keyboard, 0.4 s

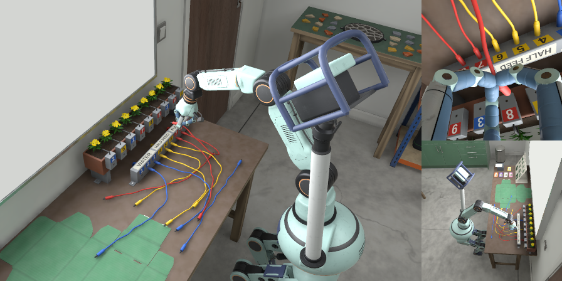R -41 1085 1341, -20 98 7, -96 -18 -19, 0, tips 0 -1 132, 9 8 132, -8 5 131. Base. Camera 1228, 5 65 75, 100 -8 0

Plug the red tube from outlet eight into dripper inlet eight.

> a37 f21 w28 e1 z29
